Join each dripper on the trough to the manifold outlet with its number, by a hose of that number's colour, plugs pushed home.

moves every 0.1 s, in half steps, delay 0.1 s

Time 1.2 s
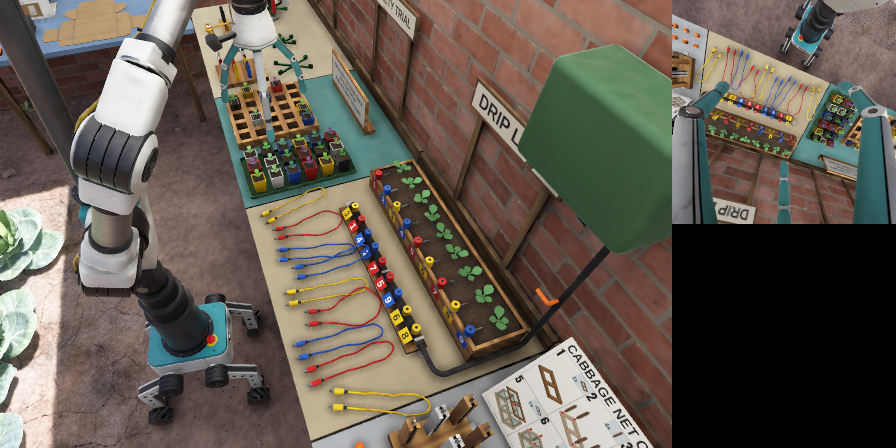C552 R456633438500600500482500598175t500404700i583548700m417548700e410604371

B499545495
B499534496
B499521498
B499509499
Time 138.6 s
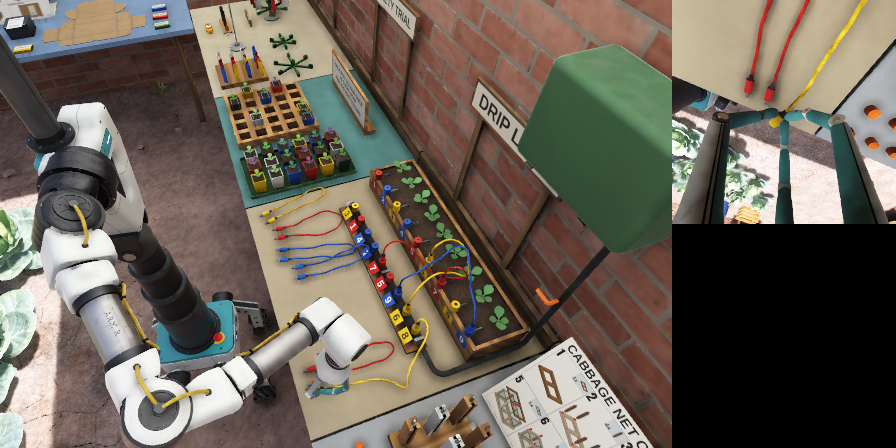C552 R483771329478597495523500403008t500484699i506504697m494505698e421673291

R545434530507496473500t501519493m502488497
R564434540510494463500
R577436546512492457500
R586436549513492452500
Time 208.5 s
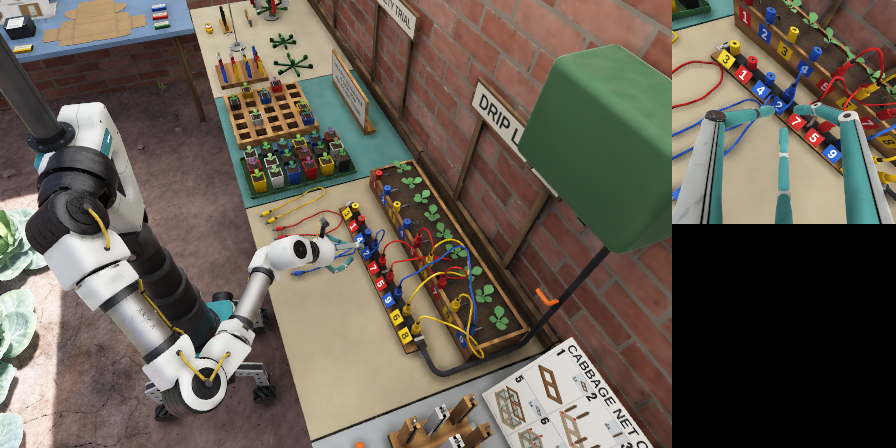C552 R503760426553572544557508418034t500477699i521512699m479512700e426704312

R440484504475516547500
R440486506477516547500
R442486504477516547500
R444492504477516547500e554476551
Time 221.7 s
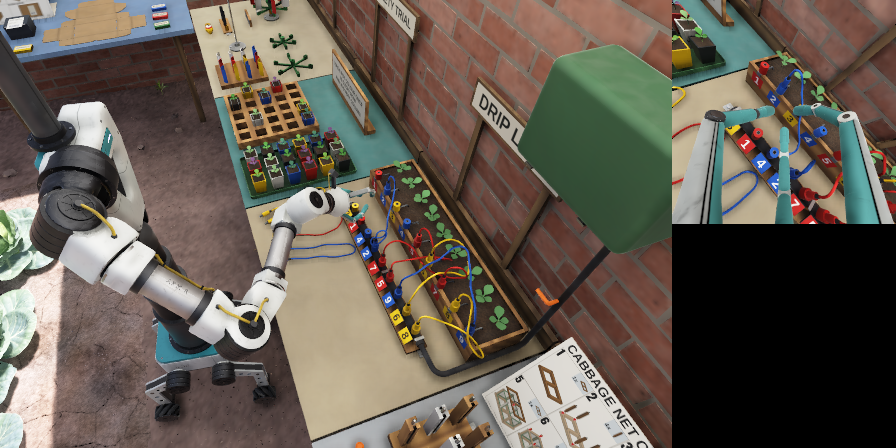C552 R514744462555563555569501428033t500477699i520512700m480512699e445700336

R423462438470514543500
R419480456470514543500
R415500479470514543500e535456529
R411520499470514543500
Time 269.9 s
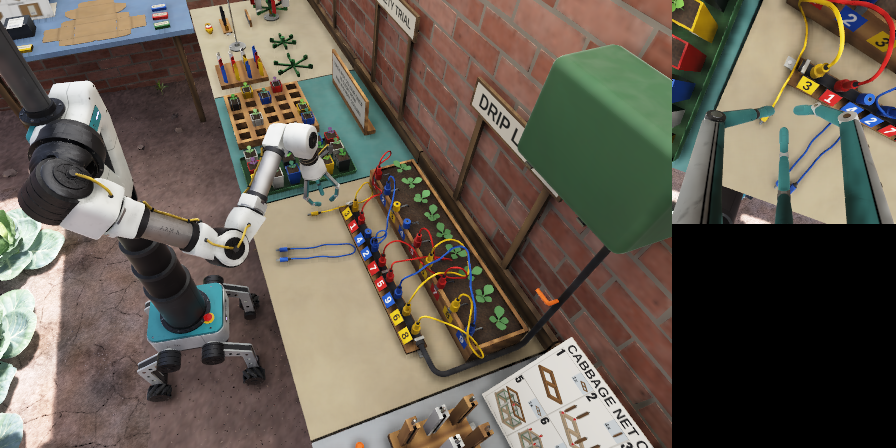C552 R483764482512599507526503404034t500477699i520512699m480512699e423717408

R486530518486512544500
R488536515488512537500
R487546511489508527500
R489552507494506517500
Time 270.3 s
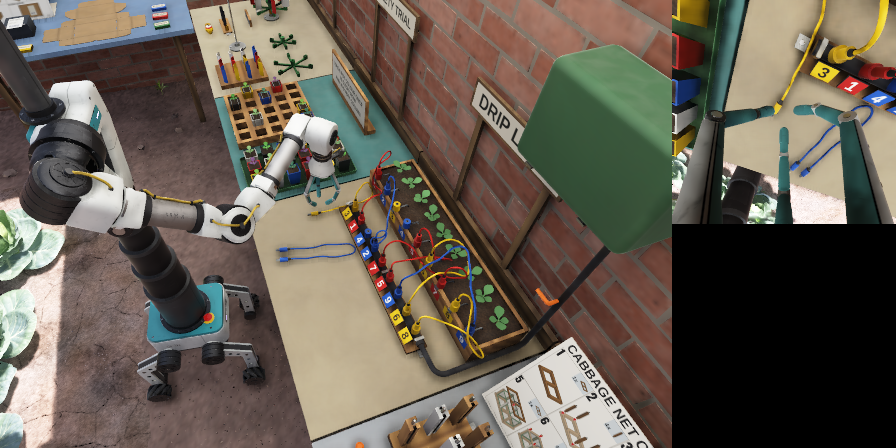C552 R479769484489599499519501402034t500477699i520512699m480512699e425710419

R490550505497504508500
R494540501
R496524500
R496512500500500500500
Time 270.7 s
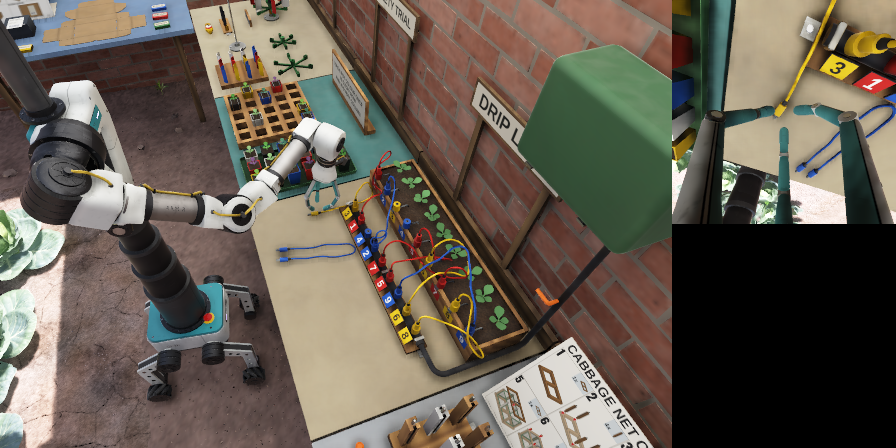C552 R478776484483599497517500401034t500477699i520512699m480512699e424709422

hold
hold
hold
R498506502
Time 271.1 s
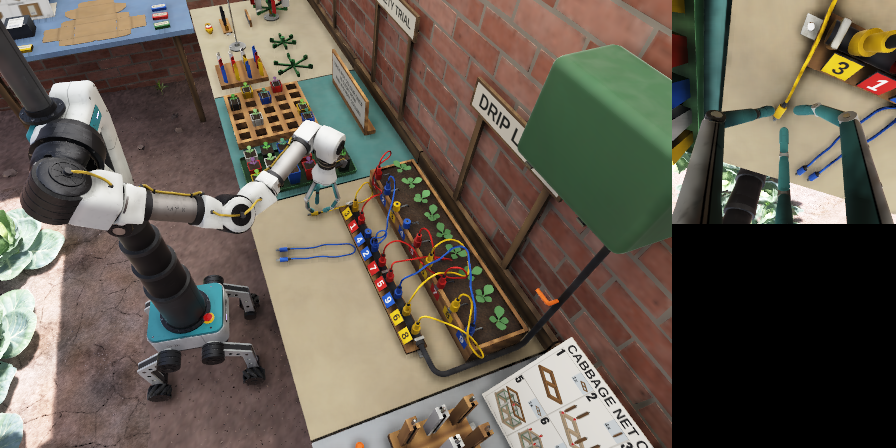C552 R478777484483599497517500401034t500477699i520512699m480512699e424709422

R496514500
R494526501498500500500
R492536499498500502500
R492538499
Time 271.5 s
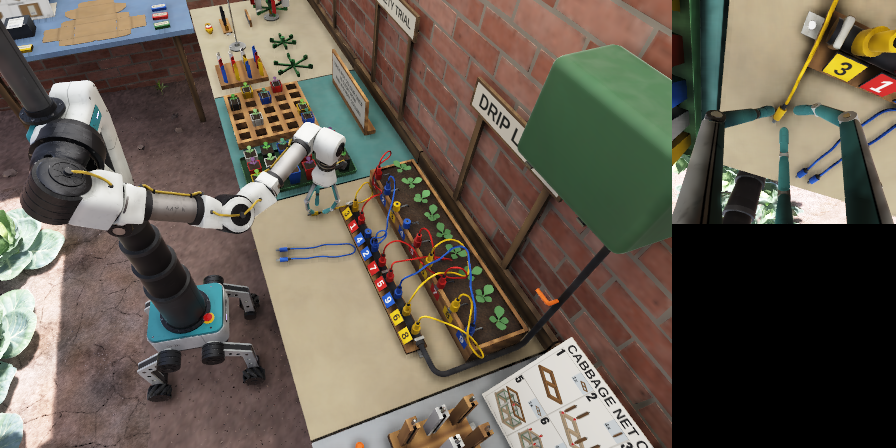C552 R478781484483598497517500401034t500477699i520512699m480512699e424710423

R492536501
R494528501
R494520501
R496512500
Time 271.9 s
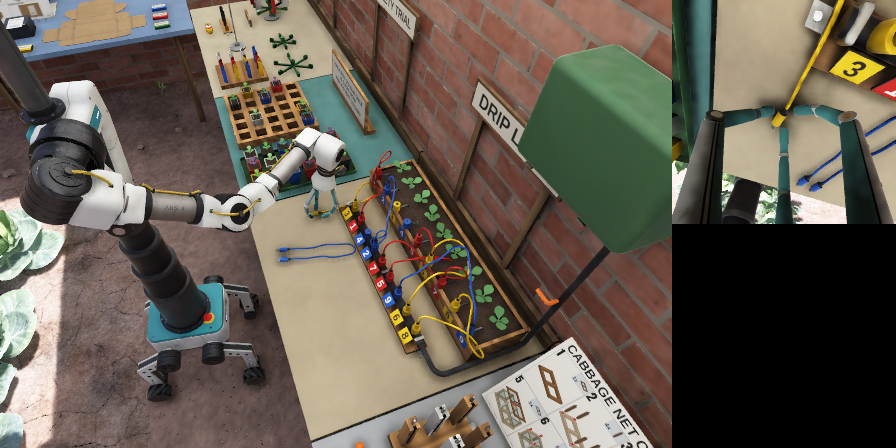C552 R477786484482598497517500401033t500477699i520512699m480512699e423710424

hold
hold
Ri502500502
Rt500504500i499499501m504498500
hold
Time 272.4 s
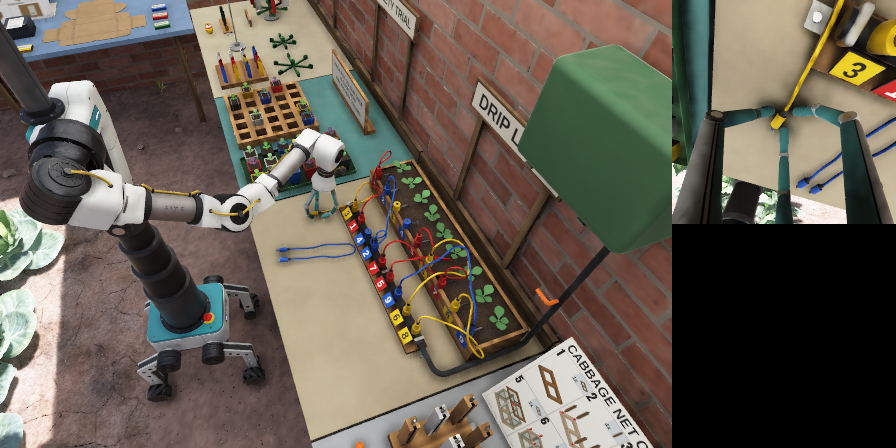C552 R477786484483599497517500401029t500479699i519511698m482511699e423710424

Rt500504500i498498501m504498500
Rt500504500m504497500
Rt500504500m504497500
Rt500504500i499499501m504497500
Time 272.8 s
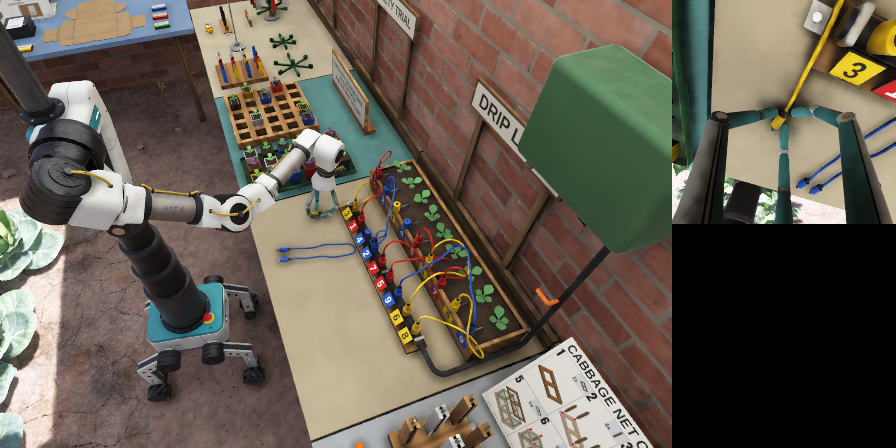C552 R477786484483598497517500401021t500483699i515510698m486508700e423710424

Rt500499500i499499502m499500500
Ri499499502m499500500
Ri499499502
Ri499498501
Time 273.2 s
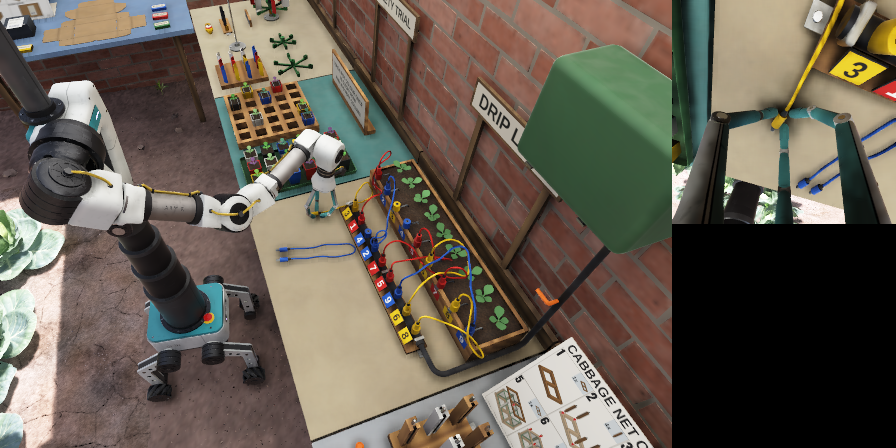C552 R477786484483598497517500402020t500482699i512508698m486509700e423710424

Ri498498501
hold
Ri499499501
Ri499498501
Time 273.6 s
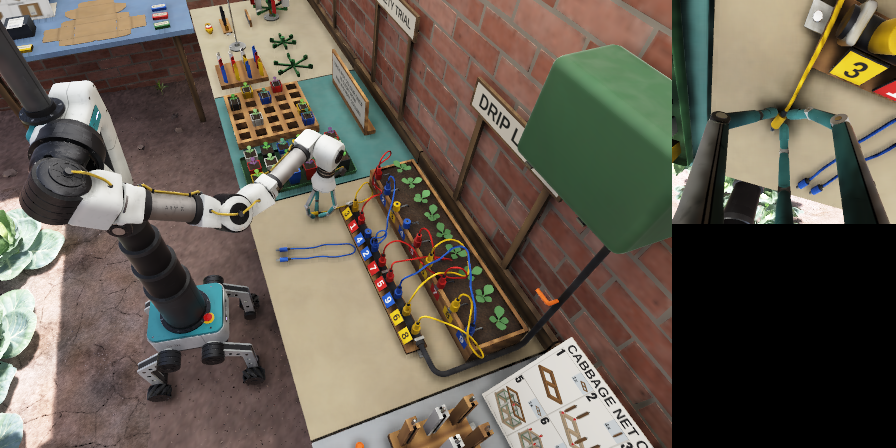C552 R477786484483598497517500401017t500482699i509506698m485509700e423710424

Ri502501501m501499499
Rt500504499i497498499m506496498
Rt500508497i492495497m511493496
Rt500511496i489493495m513492495
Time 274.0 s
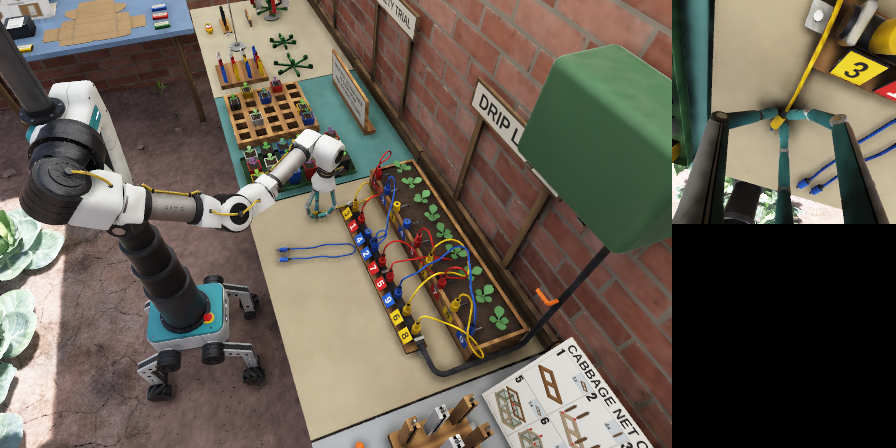C552 R477787484483598497517500402012t500484699i507505698m490506698e423710424

Rt500510497i491493496m509494496
Ri493492497m506494498
Rm505494498
hold
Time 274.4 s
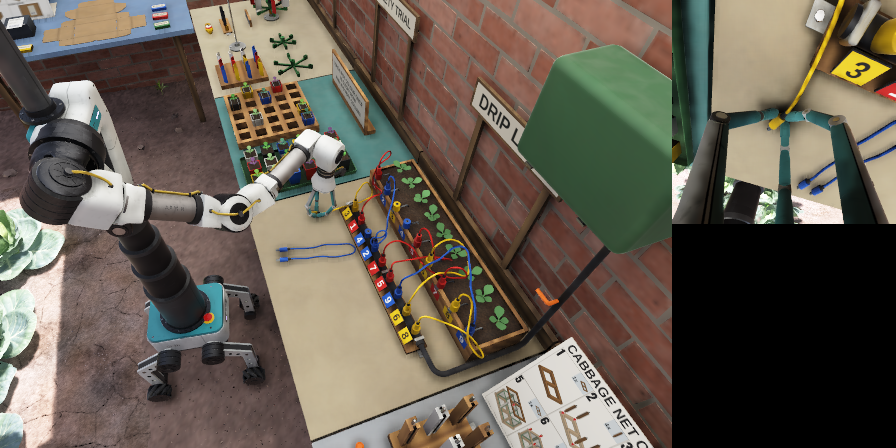C552 R477787484482598497517500402009t500484698i505505697m493506698e423710424

hold
Rt500505499i497496498m502497499
Rt500501500i501500500m501500500
Rt500499500m499500500
Rt500498500i501500500m498500500
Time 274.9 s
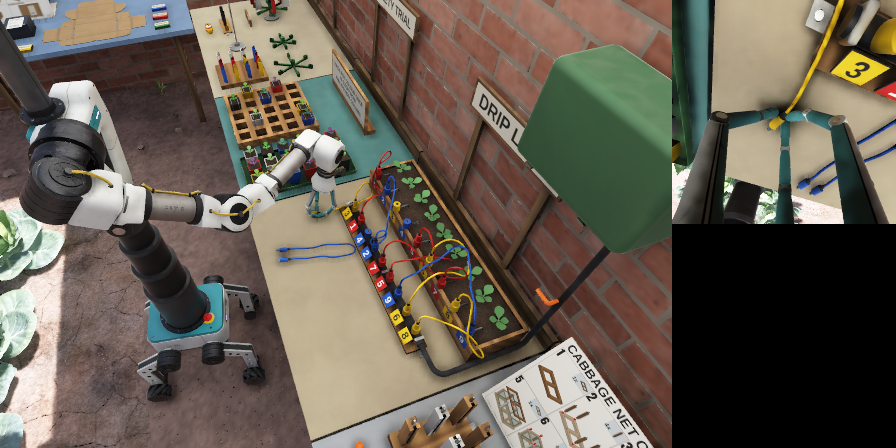C552 R477787484482598497517500401011t500483698i506506697m492507698e423710424

Rt500497500i502501500m498500500
Rt500497500i503501500m497501500
Rt500492501i512506502m491504501
Rt500490501i516507502m491504501
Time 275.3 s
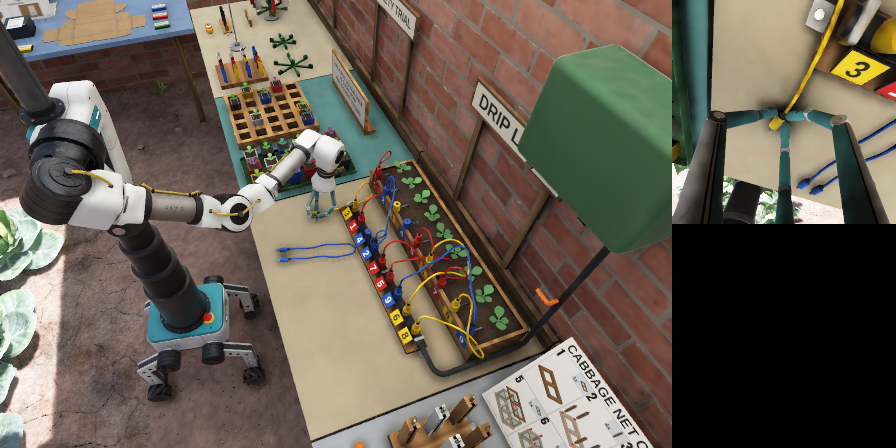C552 R477787484482598497517500402018t500480698i508507697m487509698e423710424

Rt500490502i517508503m493503501
Rt500494501i516507503
R500498498t500499500i511504503
R500494498t500502500i504501502m501499500
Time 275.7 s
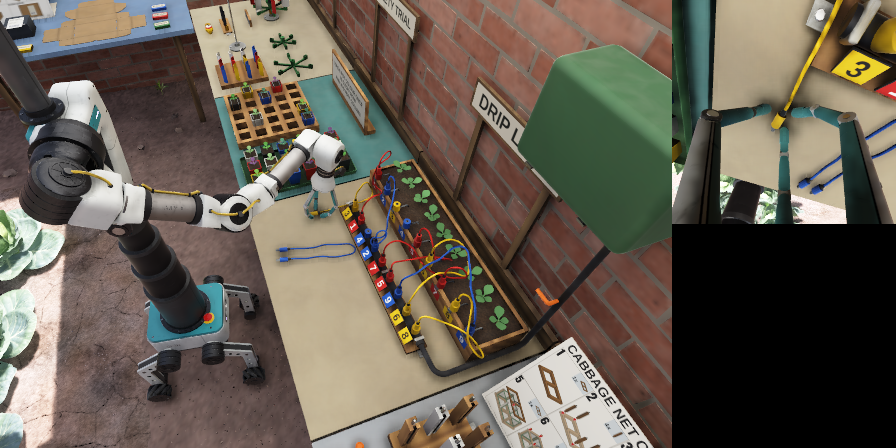C552 R476786484482598497517500402035t500470700i517511697m481512699e423710424

R502486500t500507498i497497500m507496498
R504474500t500510497i491494498m512493496
R504468502t500511497i488493497m511493496e514488497
R502468502t500499502i507504502m492504502
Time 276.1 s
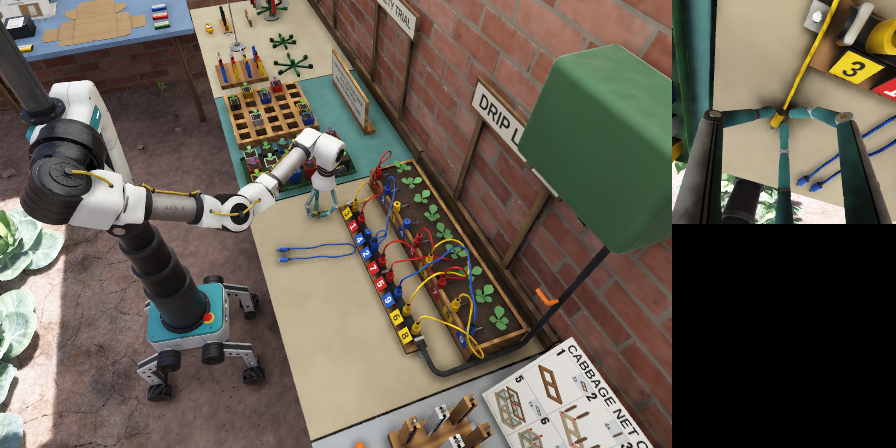C552 R477784484482598497517500401013t500482696i509505696m492505696e423710423

R500476502t500495503
Ri510506503
R498492502m497502501
hold
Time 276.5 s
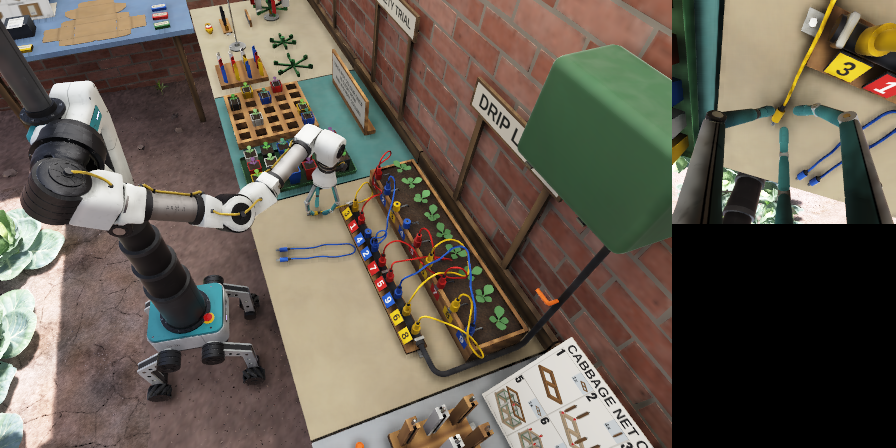C552 R478781484482598497517500401033t500477699i520512699m480511699e424709423

hold
R496504500500498500500
R492510503500496502500
R490518501500494502500
R490524501500494502500
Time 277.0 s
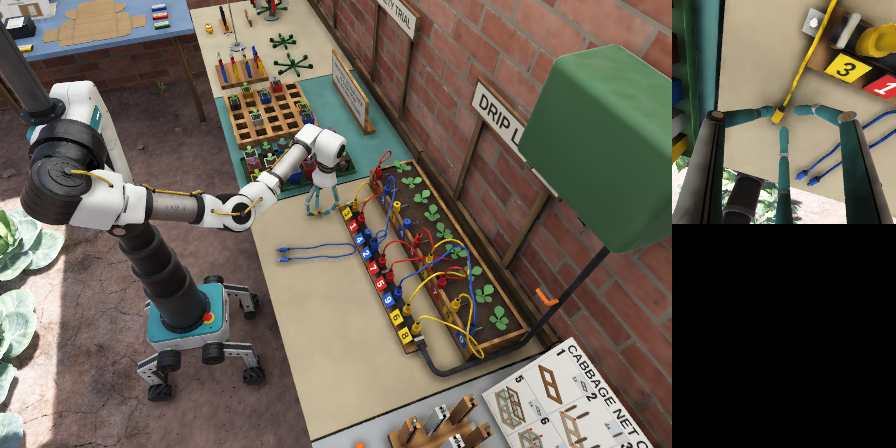C552 R477782484482598497518500402034t500477699i520512699m480512699e424709423

R490524501
R492520501
R494512501
hold
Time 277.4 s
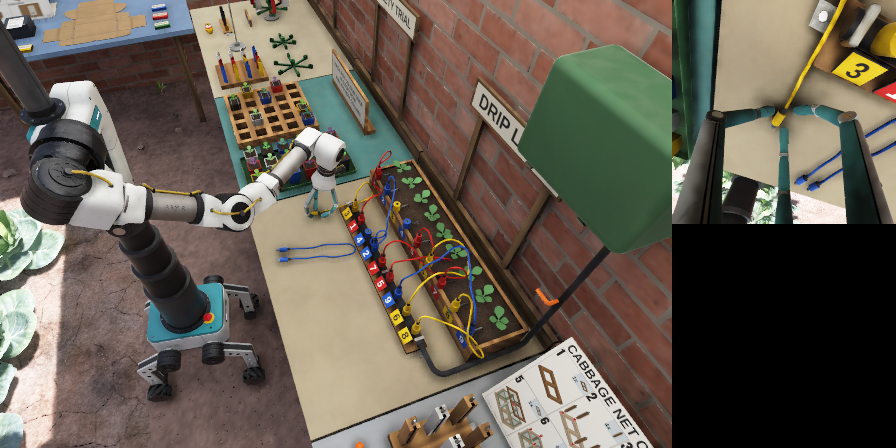C552 R476786484481598496520500402033t500477699i520512699m480512699e423710424

hold
Rt500503500i499499501m502499500
Rt500505500i497498501m504498500
Rt500505500m504498500
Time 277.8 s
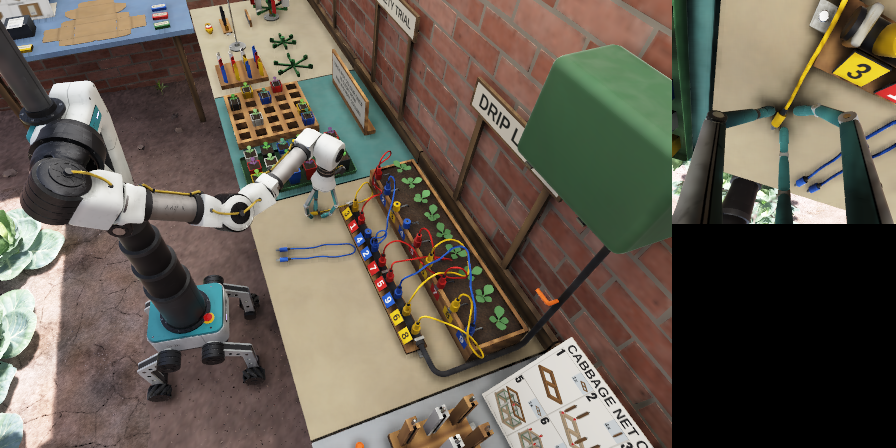C552 R476786484482598496521500402029t500480699i518511699m482511699e423710423

Rt500505500i496497500m504497500
Rt500505500i496497500m504497500
Rt500505500m504498500
Rt500499500i497498501m499500500
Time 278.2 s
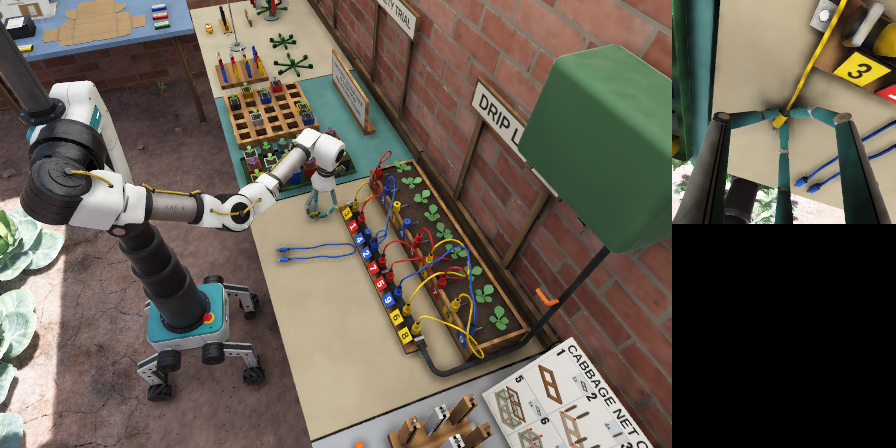C552 R476786484481598496521500402018t500485700i513508699m486509700e423710423

Rt500499500i497498501m499500500
Ri496498501
Ri496497500
Rt500503499i498498499m503498499
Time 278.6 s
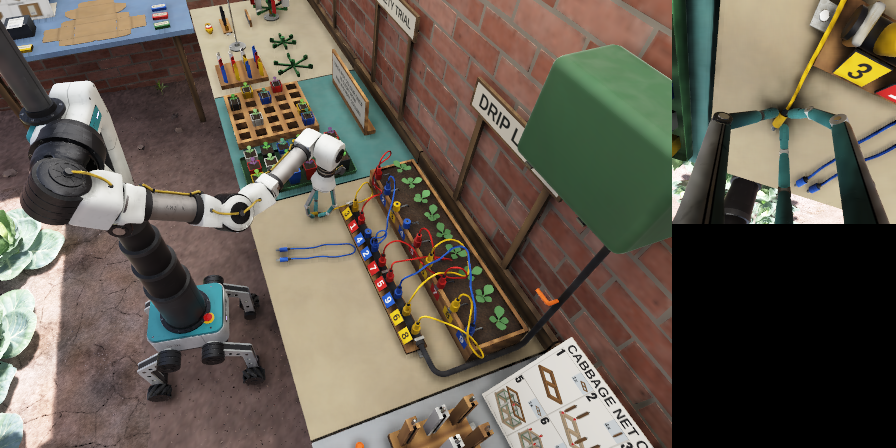C552 R476786484481598496521500402017t500484700i510506700m485509700e423710423

Rt500508497i494496497m508495497
Rt500512496i489493495m513492495
Rt500508498i492494497m507495498
Rt500508498i493493497m503495499
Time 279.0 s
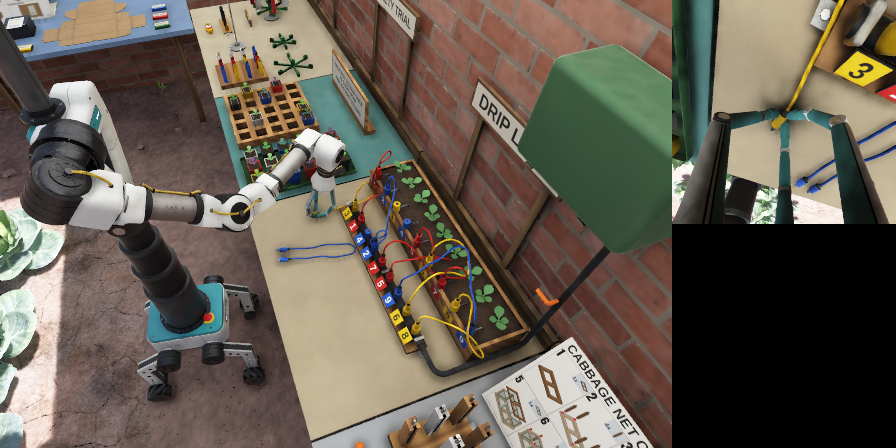C552 R476786484481598496521500402011t500486699i508506699m491507698e423710423

Ri494493497m501495500
Ri494492497m502495499
hold
hold
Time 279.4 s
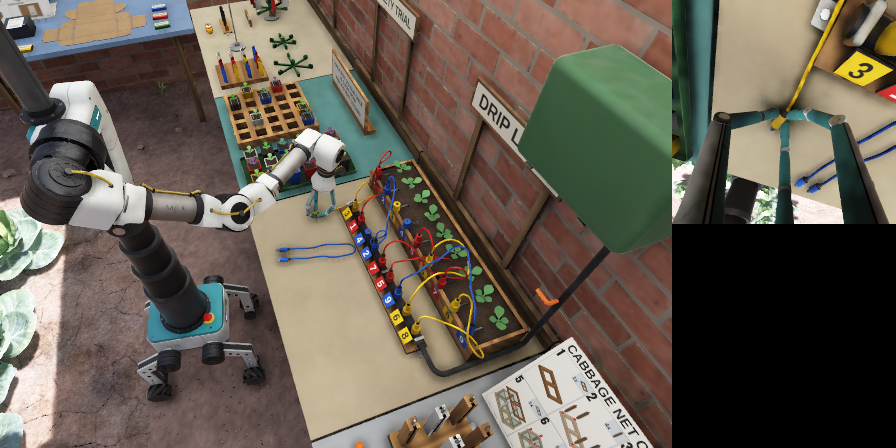C552 R476786484481598496521500402011t500486699i508506699m490507698e423710423

R498502500t500512496i490489495m506492497
R498504500t500515495i487487493m509490496
hold
Rt500516494i486486492m510489495
